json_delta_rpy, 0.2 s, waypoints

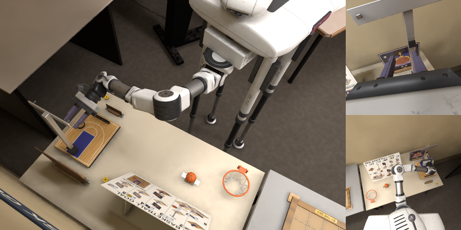R 829 -266 269, 95 13 -29, 14 -99 1, 45. Base. Camera 904 382 1220, -37 -35 -86, -72 70 2

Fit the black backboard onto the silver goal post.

{"arm": {"position": {"x": 7.7, "y": 72.3, "z": 29.9}, "rotation": {"roll": -1.0, "pitch": 4.7, "yaw": -17.3}}, "base": {"forward": 0.3, "left": 0.4, "turn_left": 0.0}}
